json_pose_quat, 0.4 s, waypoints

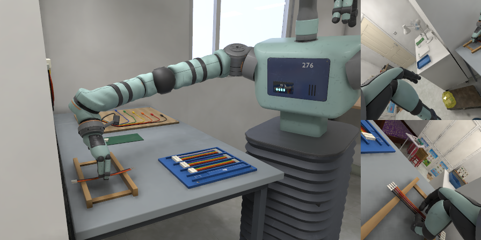R 669 -259 17, 0 0 -100, 34 94 0, 3, tips 14 27 90, 15 48 91, 5 36 62. L 427 178 386, 0 0 -100, -100 0 0, 81, tips 13 10 103, 18 -89 104, 3 -90 105. Base. Camera 980 292 330, -71 -65 -25, -68 74 0
{"right": {"position": [0.669, -0.259, 0.017], "rotation": [0.001, 0.172, 0.985, -0.001], "gripper": 0.003, "thumb": [0.014, 0.027, 0.090], "index": [0.015, 0.048, 0.091], "middle": [0.005, 0.036, 0.062]}, "left": {"position": [0.427, 0.178, 0.386], "rotation": [0.000, 0.707, -0.707, -0.001], "gripper": 0.081, "thumb": [0.013, 0.010, 0.103], "index": [0.018, -0.089, 0.104], "middle": [0.003, -0.090, 0.105]}, "base": [0.000, 0.000, 0.000]}

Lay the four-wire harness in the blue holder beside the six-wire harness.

{"right": {"position": [0.666, -0.257, 0.025], "gripper": 0.000, "thumb": [0.015, 0.030, 0.089], "index": [0.015, 0.045, 0.090], "middle": [0.005, 0.036, 0.058]}}
